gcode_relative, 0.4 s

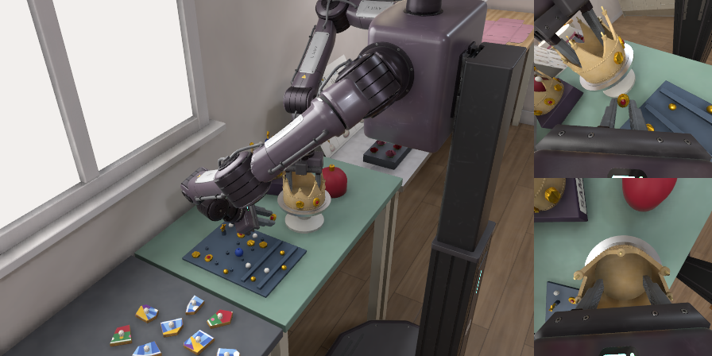R 352 7 120, 0 0 -100, -93 -38 0, 70. L 391 138 82, -30 -76 -58, -65 61 -46, 21. Base. Camera -296 1084 966, 49 -68 -54, -83 -56 -5

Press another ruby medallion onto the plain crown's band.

T2 G91 G1 X0.6 Y-35.7 Z15.5 A-5.2 B31.4 C7.5 S18.5
